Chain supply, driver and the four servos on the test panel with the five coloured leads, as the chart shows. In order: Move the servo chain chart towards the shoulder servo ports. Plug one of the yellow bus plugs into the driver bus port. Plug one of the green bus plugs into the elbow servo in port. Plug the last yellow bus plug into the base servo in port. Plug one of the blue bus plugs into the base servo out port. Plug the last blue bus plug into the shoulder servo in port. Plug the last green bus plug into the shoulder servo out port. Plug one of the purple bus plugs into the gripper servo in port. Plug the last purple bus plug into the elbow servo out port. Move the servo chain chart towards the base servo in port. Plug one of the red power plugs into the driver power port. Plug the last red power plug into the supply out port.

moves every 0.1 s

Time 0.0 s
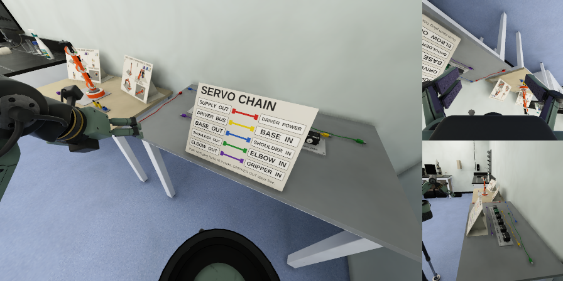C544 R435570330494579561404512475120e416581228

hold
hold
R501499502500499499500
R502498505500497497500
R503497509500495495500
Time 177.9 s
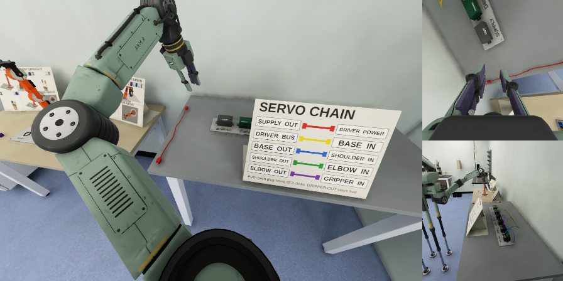C544 R481564403522592532442539428030e440547308

R481522526516509508500
R482523526516509508500
R482523525515508508500e487518493
R483524524515508508500e487519492
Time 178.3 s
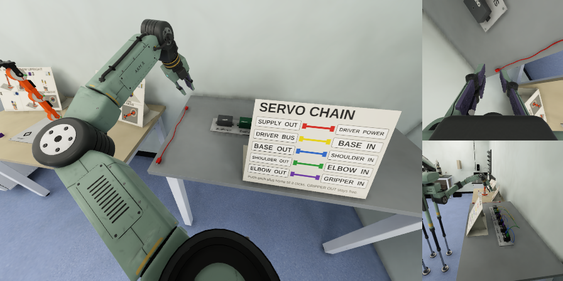C544 R473574415517586549429545446030e435555306

R484525523516508508500e487522493
R485527523516509508500e487526492
R485528523516509508500
R486529522516509508500
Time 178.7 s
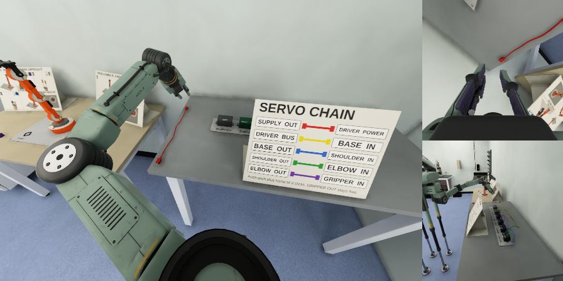C544 R467586425515574565417546467030e430566303

R487529520515508508500
R489530519515508508500
R491531518516509508500e493531492
R491534517516509508500e494533490
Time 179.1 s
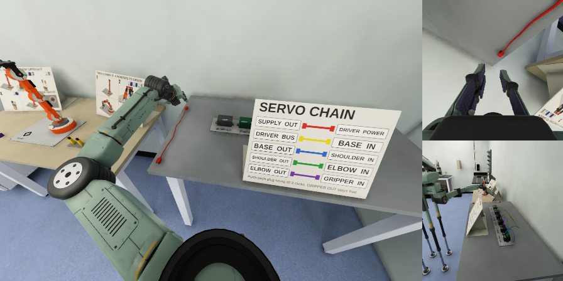C544 R462599433516560578409540488030e427579301

R493533514515509508500e496529492
R496528510515509508500e496525490
R498521507515508507500
R500512503510505504500
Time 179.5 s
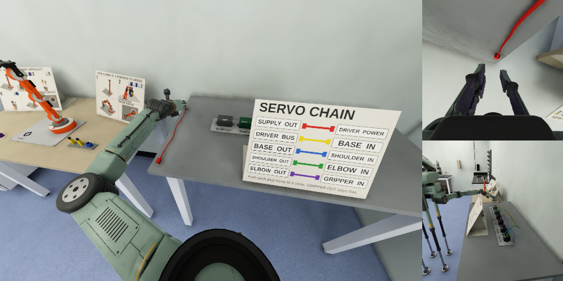C544 R460610437521545587405531507030e425591297

R500504501
hold
hold
R501509519500501500500
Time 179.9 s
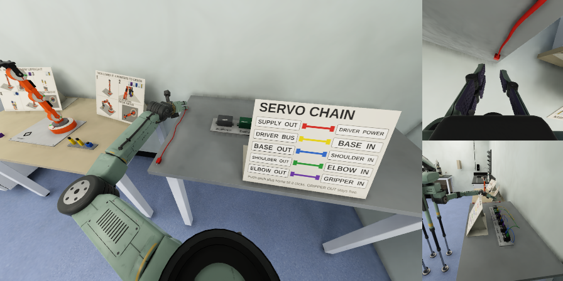C544 R460610438521543588405530508030e425593296

R502517536500502500500
R504520536
R502516524
R501511512
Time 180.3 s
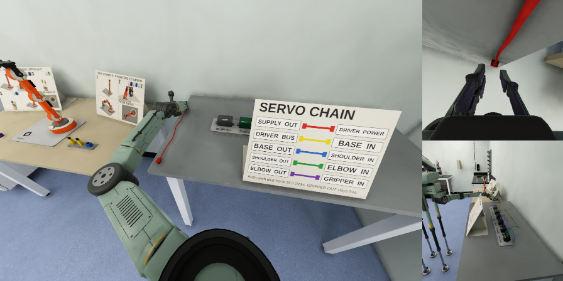C544 R461618451523543587405530510030e433595308

R500510505
R500508502
hold
hold
R500500500
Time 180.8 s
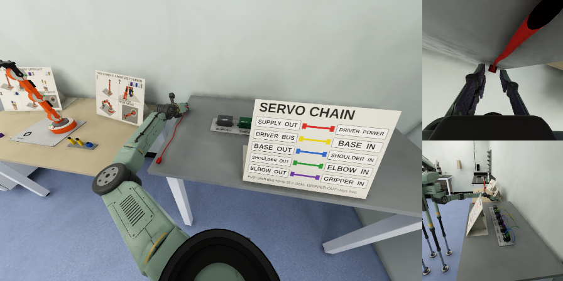C544 R461620452522543587405530509030e435597309

R500500500500500500477
hold
R500500500
hold
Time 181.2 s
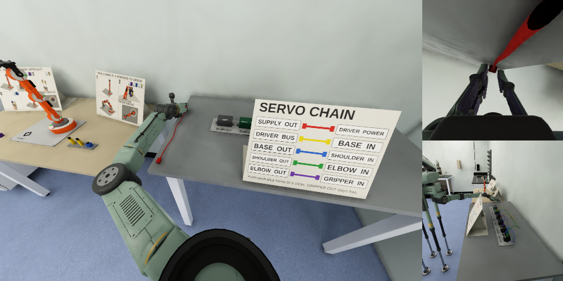C544 R461620452522543587405530509017e435597309

hold
hold
hold
hold
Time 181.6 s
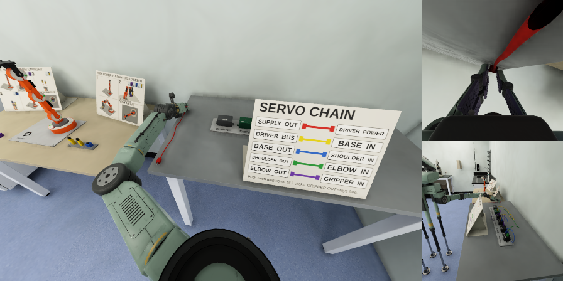C544 R461621452522543587405530509016e435597309

R500499500
R500494500
R500487500e498489501
R500476500
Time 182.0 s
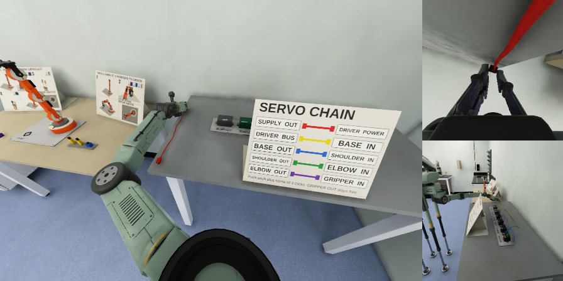C544 R461618452522543587405530509016e434595309

R500470500
R500479500
hold
hold
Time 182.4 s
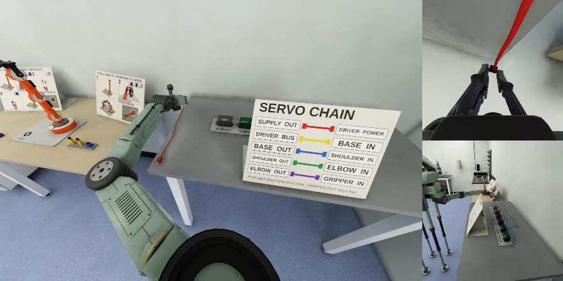C544 R461609452522543587405530509016e434591310

hold
hold
R502489499495495496500
R505478497490491492500
